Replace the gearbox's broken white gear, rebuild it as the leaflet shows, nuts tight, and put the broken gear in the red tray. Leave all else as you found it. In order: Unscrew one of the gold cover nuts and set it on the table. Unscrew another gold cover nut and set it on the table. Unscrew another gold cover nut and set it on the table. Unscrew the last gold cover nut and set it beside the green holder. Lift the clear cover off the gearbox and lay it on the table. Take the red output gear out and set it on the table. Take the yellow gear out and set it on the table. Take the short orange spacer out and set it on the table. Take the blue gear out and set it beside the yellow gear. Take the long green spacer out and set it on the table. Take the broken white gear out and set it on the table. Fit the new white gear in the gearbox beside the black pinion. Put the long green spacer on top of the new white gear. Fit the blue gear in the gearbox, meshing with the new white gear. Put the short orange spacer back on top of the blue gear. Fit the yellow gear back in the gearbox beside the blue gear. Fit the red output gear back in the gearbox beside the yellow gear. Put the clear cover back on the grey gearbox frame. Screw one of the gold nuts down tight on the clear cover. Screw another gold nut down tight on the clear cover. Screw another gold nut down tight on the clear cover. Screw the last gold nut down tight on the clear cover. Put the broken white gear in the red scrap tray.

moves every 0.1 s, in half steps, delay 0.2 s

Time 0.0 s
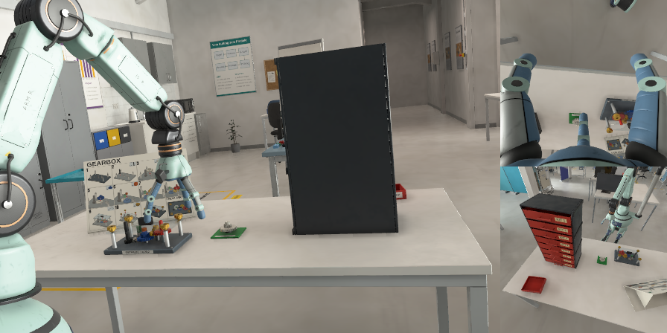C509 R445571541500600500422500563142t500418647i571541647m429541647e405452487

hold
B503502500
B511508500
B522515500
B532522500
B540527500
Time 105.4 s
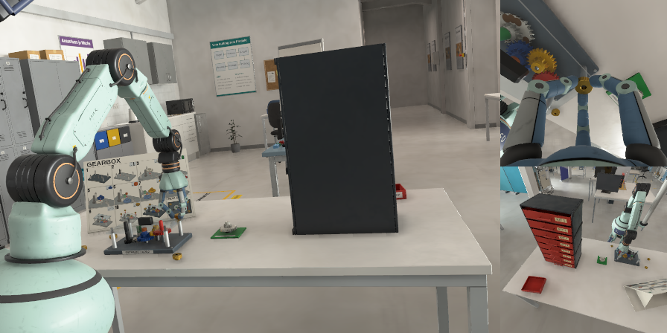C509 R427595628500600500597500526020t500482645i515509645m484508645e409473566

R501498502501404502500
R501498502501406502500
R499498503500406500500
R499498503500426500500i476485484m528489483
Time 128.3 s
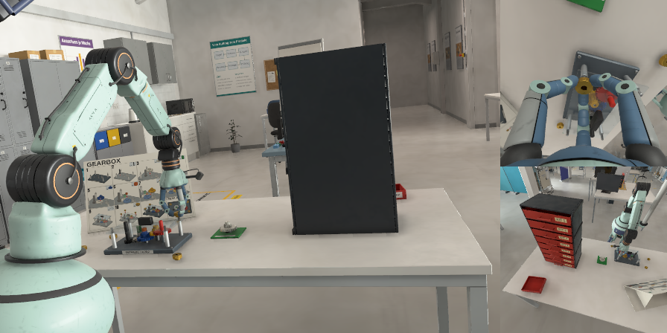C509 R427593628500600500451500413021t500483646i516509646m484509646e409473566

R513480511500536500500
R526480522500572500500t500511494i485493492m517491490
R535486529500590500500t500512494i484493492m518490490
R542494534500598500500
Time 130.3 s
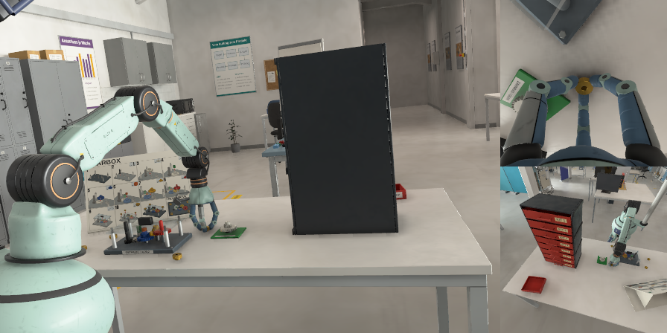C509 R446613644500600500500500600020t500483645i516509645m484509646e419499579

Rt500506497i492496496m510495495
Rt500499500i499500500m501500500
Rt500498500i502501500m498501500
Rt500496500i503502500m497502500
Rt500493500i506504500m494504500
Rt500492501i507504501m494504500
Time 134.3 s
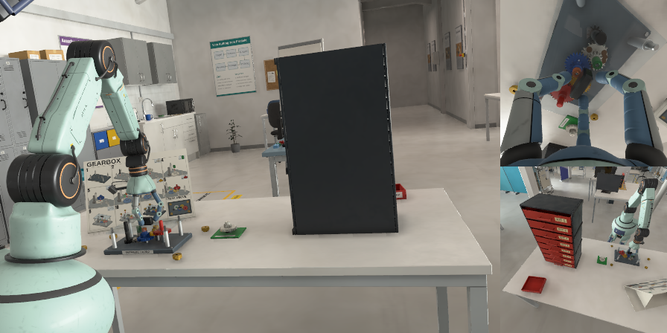C509 R401594622500600500525500597044t500470646i526515647m474515646e398467563

hold
Rt500512500i489494500m510494500
hold
Rt500512500i489493500m511494500
Rt500508500i495497499m508496500
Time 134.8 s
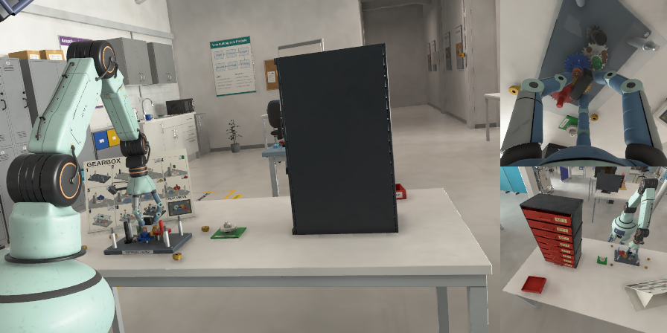C509 R401594622500600500525500597028t500479647i519511647m480511647e398467563

Rt500511494i485491491m514492492
Rt500523485i472483478m526484479
Rt500531477i466478467m532478468
Ri475479476m524480477
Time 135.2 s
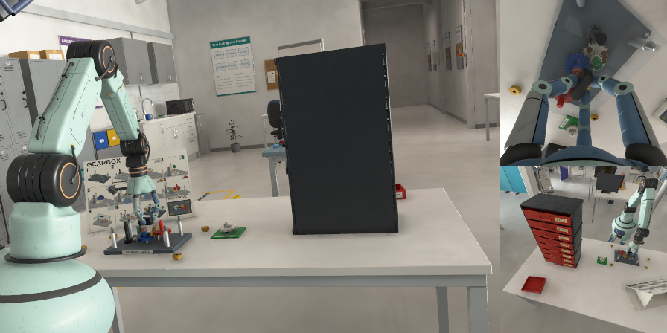C509 R401594622500600500525500597011t500482646i507509643m492509643e398467563

R500494500t500532479i478478479m522478479
R500484500t500531480i479477479m525480476
R500472500m526479475
R500462500
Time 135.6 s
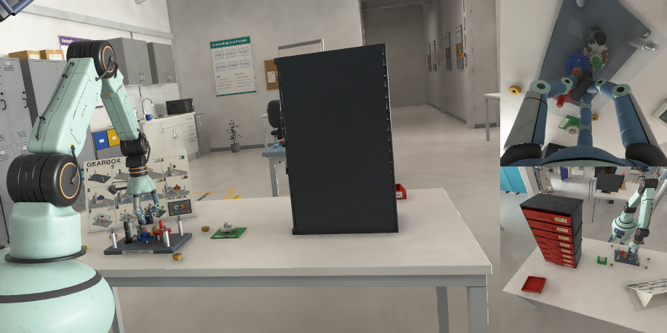C509 R401594622500600500525500597009t500483645i505509642m494509642e398467563

R502460508i480476479m525479474
R508468526
R514480545500502500500i481475480
R518490564
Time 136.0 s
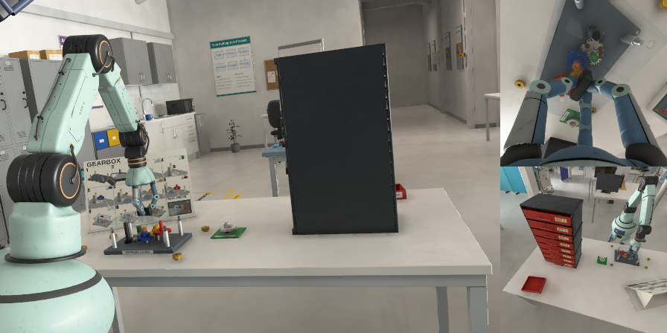C509 R401586623500600500525500597009t500483645i505508642m495509642e398464560

R521494578
R525496587
R525504589t499531479i482474480m524479474
R525514589
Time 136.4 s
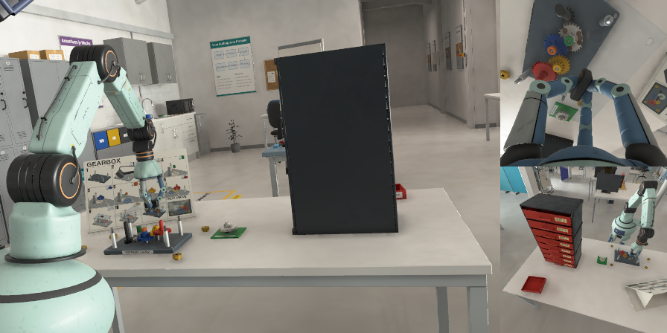C509 R405584638500600500525500597009t500483646i506508643m495509642e399470566

R523530581
R521548569t499532479i483474481m523479474
R516562553
R509572536
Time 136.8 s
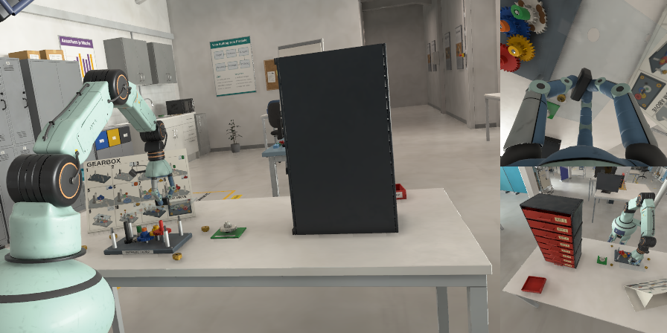C509 R411590659499600499525501597009t500482646i507507643m496508642e401490581

R505572520
R503564510t499532479i483474482m521478475
R500550504
R500536500
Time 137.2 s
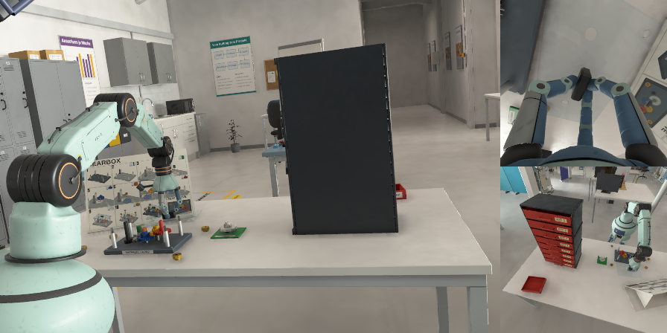C509 R412604664500600500525501597009t500482646i508507643m497508641e401502586

R500522500t499533478i484474481
R500510500
R500504500
Rt499533478i484474482m519478476
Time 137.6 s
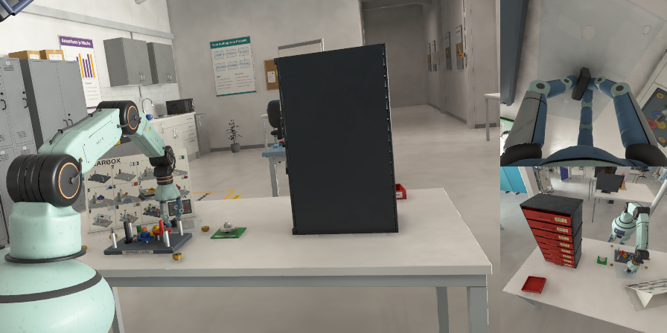C509 R412611665500600500525500597009t500482646i509506644m498508641e402508588

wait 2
R500502500t500518491i491487493m511489490
Rt500501500i499500500m501500500
Rt500498500i502501500m498501500
Rt500496500i503502500m497501500
Rt500490500i511506501m486505502
Rt500487500i513507502m479508504
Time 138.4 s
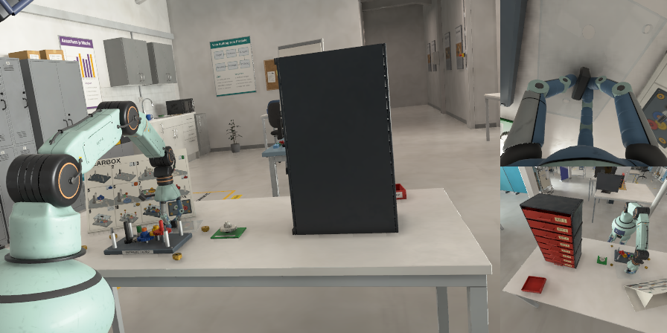C509 R412611665500600500525500597013t500479646i510507645m497510642e402508588

Rt500494500i512506502m476508504
Rm488502503
Rt500502500
Ri502501500
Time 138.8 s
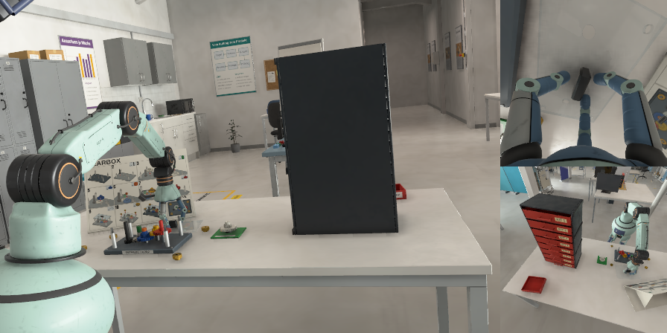C509 R412612665500600500525500597043t500468646i523514646m475517645e402508588

R500490500m501499500
R500472500i501500500
R500454496500494500500
R500438491500484500500
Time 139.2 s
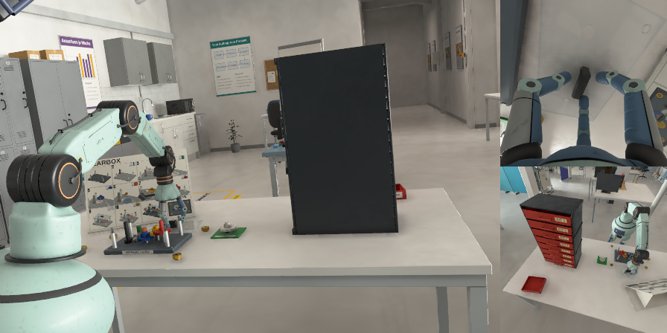C509 R412610665500600500525500597044t500470646i525515646m474516646e402507588

R501434477500476500500
R501436458500472500500
R502446439497470499500
R502458423497468499500
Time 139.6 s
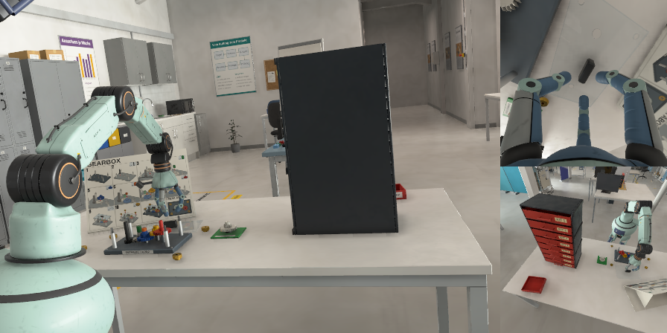C509 R412595659500600501509499600044t500470646i526515646m474515646e402492582

R503474413498468501500
R504486406498466501500
R504494406498466501500
R503498408498468501500
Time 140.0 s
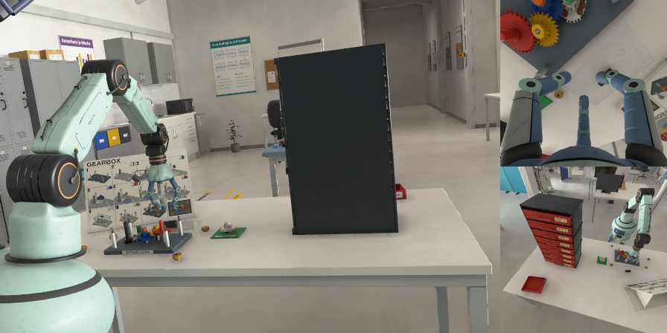C509 R413589641500600501484499599044t500470646i526515646m474515646e402475570

R504500415497470499500
R503500425497474499500
R500500440498480501500
R502500455498484501500
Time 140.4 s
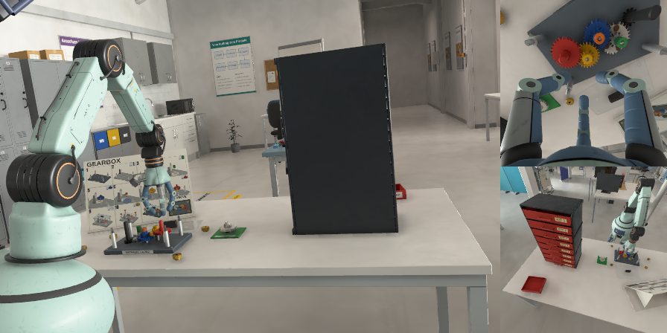C509 R414589624500600501464500593044t500470646i526515646m474515646e403467562

R503502468500488500500
R501500481500494500500
hold
R499500498
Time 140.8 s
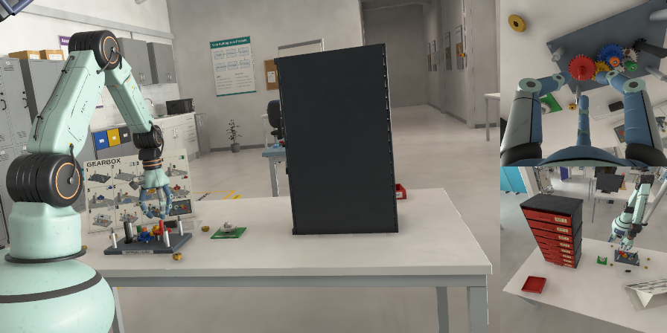C509 R415589615500600501454499589044t500470646i526515646m474515646e403462556

hold
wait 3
R500512500t500505500i496498500m504497500
R500524500497498499500
R502530499t500505500i496498500
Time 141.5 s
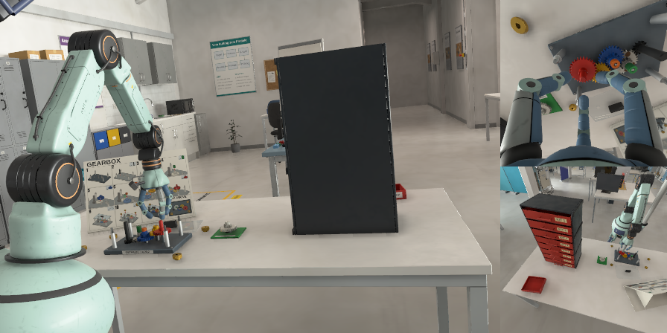C509 R415589614500600500454500589044t500470646i526515646m474515646e403462556

R502532499500500500500t500505500i496497500m504498500
R500524500t500504500i496497500m504498500
R500512500t500503499i496497498m505497498
R500504500t500513495i483491492m517490492
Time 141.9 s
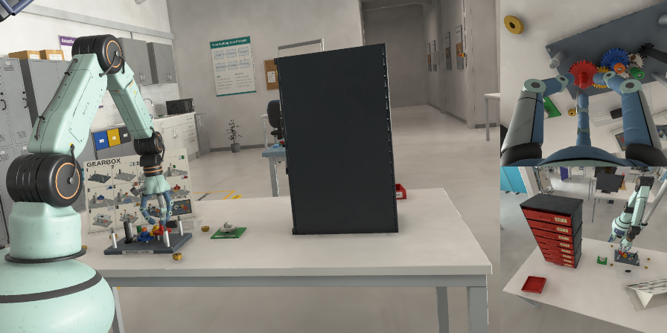C509 R415595614500600499453501588033t500476646i521512647m478512646e404465560

Rt500505498i493496497m506496497
Rt500511495i487492493m513493493
Rt500493504i509505505m491505505
Rt500491504i511507505m490506505
